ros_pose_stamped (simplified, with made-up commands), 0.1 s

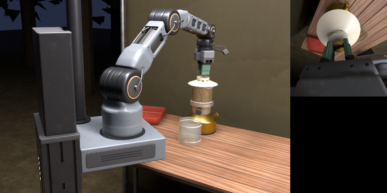R 554 300 289, -1 0 -100, -7 -100 0, 28. Base. Camera -268 -1052 588, 35 90 -26, 93 -36 1
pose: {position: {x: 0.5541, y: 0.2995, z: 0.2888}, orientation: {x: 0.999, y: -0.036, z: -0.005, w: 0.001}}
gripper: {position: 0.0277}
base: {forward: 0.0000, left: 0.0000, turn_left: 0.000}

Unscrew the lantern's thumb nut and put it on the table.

pose: {position: {x: 0.5541, y: 0.2997, z: 0.2907}, orientation: {x: 0.999, y: -0.036, z: -0.005, w: 0.001}}
gripper: {position: 0.0000}
